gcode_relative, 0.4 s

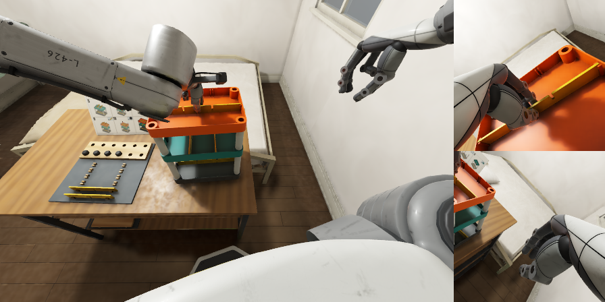R 364 -403 420, 1 1 -100, 100 -1 1, 19, tips 16 33 134, 26 68 135, 6 68 136, -10 43 71. L 554 -62 316, 10 -1 -99, -97 21 -10, 1, tips 17 -40 134, 26 -58 136, 9 -58 136, -11 -38 69. Base. Head -17 52. Camera 126 -25 627, 59 -18 -79, -30 -95 0

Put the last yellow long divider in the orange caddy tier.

T2 G91 G1 X0.0 Y0.0 Z0.0 A0.0 B0.0 C0.0 S15.4
T2 M100 (thumb) -1.4 7.1 0.2
T2 M100 (index) 0.1 -8.0 0.2
T2 M100 (middle) -0.8 -9.2 -0.6
T2 M100 (ring) 0.0 -2.1 1.7
